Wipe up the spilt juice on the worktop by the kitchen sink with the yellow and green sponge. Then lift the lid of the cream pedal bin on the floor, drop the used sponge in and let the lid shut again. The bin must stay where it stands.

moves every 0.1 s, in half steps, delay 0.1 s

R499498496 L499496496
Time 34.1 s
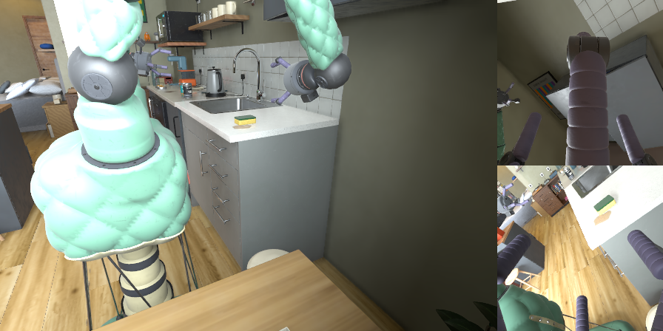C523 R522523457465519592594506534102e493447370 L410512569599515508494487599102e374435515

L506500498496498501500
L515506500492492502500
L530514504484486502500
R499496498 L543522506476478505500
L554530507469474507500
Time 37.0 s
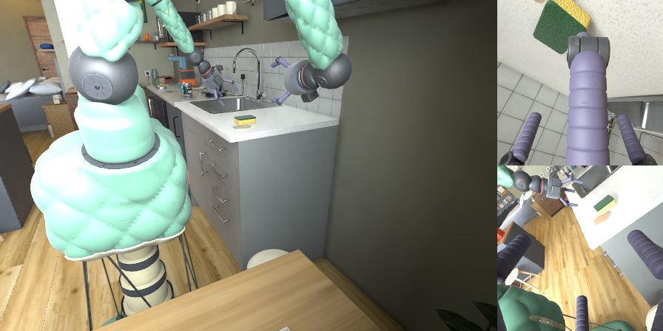C523 R523523457465519592594506534102e493447369 L473551580551578536416555501102e401435521

L528512502485484504500
L532516503480484504500
L543524504474480503500
L552530506468476505500
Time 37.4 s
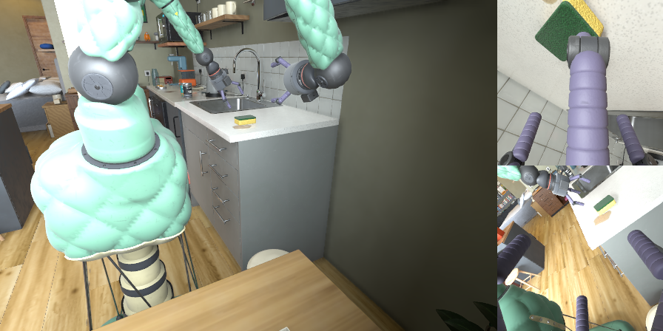C523 R522523457465519592594506534102e492447369 L479554581545583532415551486102e407437525

L555530505466474506500
L549524503471476506500
L537518500478480504500
L525510499486488502500
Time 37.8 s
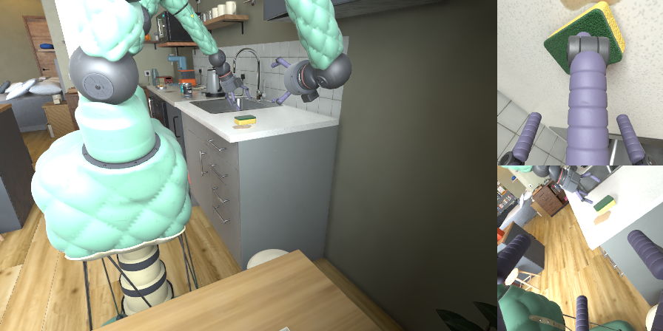C523 R523523457465519592594506534102e492447369 L488560582538590522417544465102e416443530

hold
hold
hold
hold
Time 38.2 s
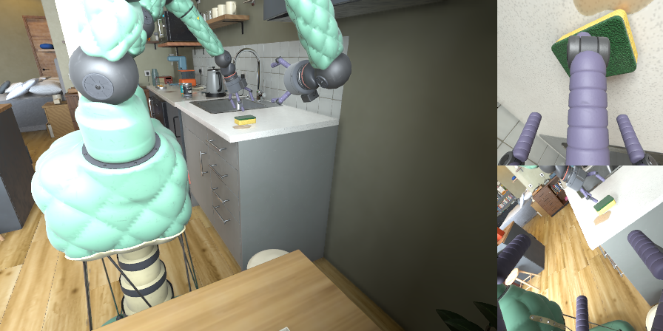C523 R523523457465519592594506534102e492447369 L491562582536591518419541458102e419446532

hold
hold
L497494497
hold
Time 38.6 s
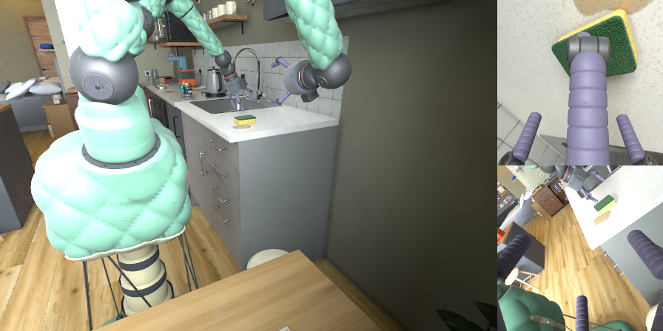C523 R523523457465519592594506534102e492447369 L491562582536591518419541458102e419446532

hold
hold
L498496499
hold
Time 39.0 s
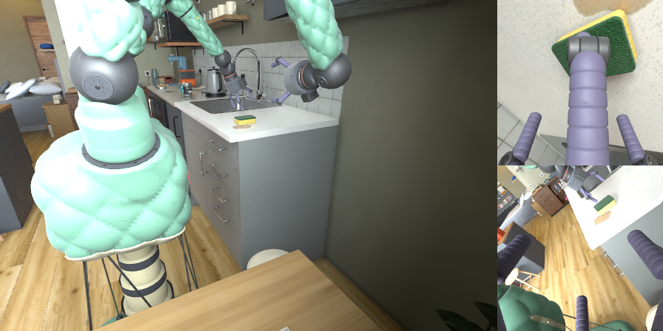C523 R523523457465519592594506534102e492447369 L491561582536591518419541459102e419445532

L499498496
L503512489
L511530480
L517548479500498500500
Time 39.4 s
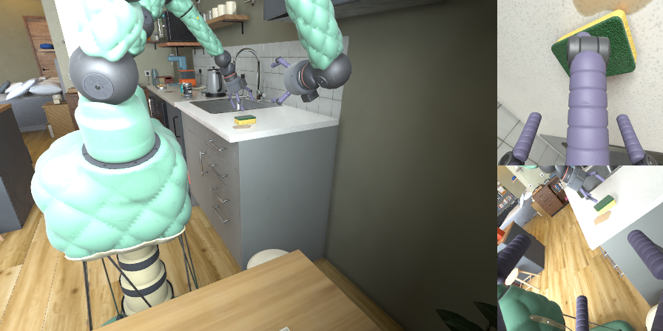C523 R523523457465519592594506534102e492447369 L491562582536591518419541458102e419445532

L523556485
L520554496
L517544501502500499500
L509526504
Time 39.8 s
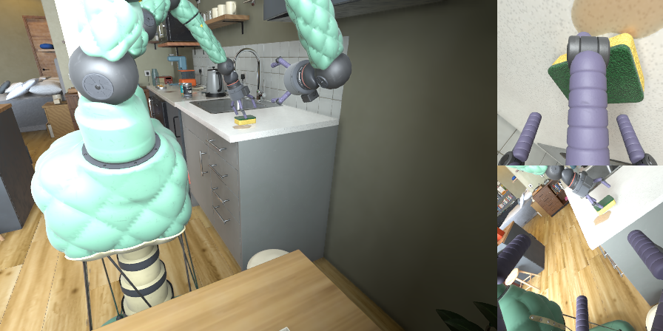C523 R523523457465519592594506534102e492447369 L495571579536591518419540458102e424451534

hold
hold
L498496499
hold
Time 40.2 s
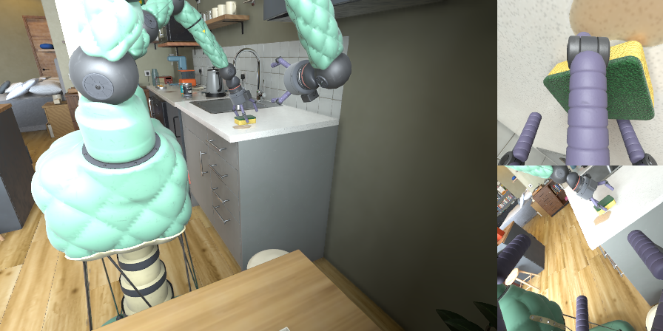C523 R523523457465519592594506534102e492447369 L496575580536591519419541458102e425453536

hold
L499496498500500500460
L499498498500500500460
L501498498500500500460
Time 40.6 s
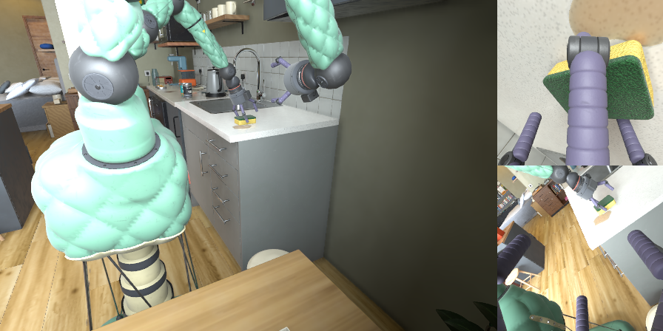C523 R523523457465519592594506534102e492447369 L496575580536591519419541458102e425453536

hold
L499498498500502500460
hold
hold
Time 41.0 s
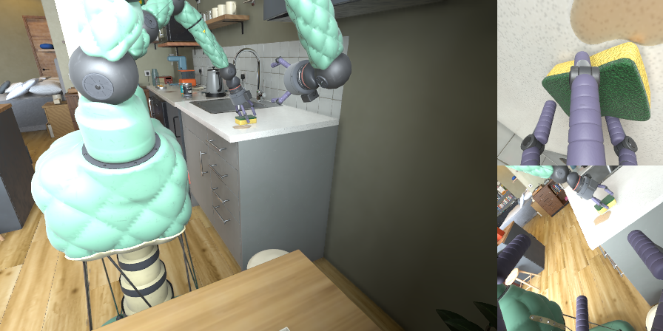C523 R523523457465519592594506534102e492447369 L496575580536591519419541458057e426454536

hold
hold
L499496496500500500496
L495486489
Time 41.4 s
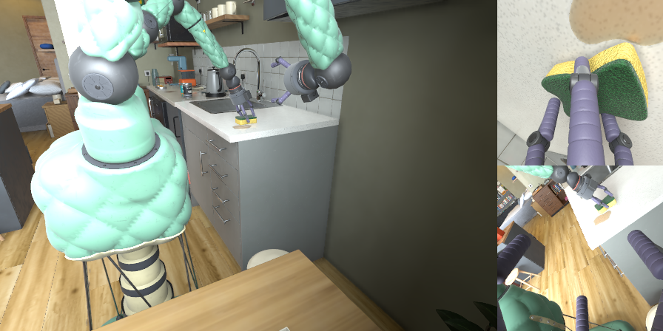C523 R523523457465519592594506534102e492447369 L496575580536591519419541459054e426454536

L488476481
L482474474
L482480472
L485490477
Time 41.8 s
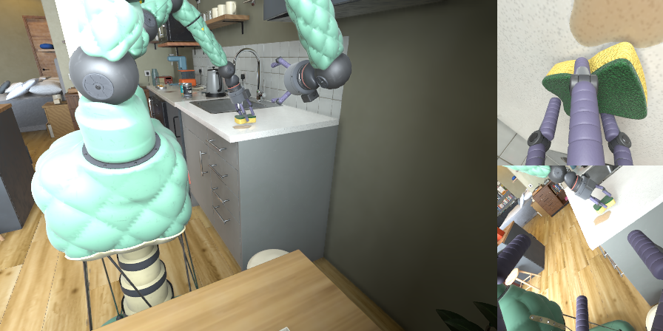C523 R523523457465519592594506534102e492447369 L495573578536591519419541459052e424451534

hold
L496496495
hold
hold
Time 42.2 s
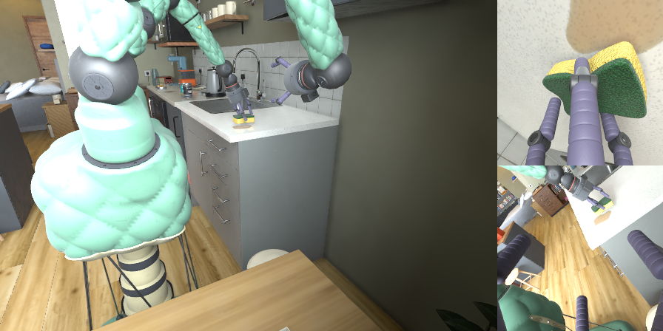C523 R523523457465519592594506534102e492447369 L493572575536591519419541459052e423449533

L499512498
L500526494500498500500
L509528474
L520518455
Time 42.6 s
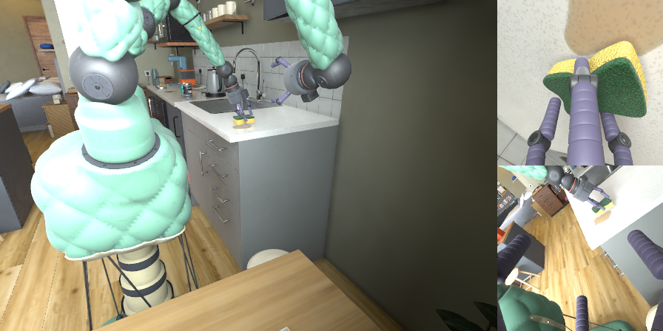C523 R523523457465519592594506534102e492447369 L493574575536591519419541459052e424450534

L531508433
L538504421
L538504416
L534502415
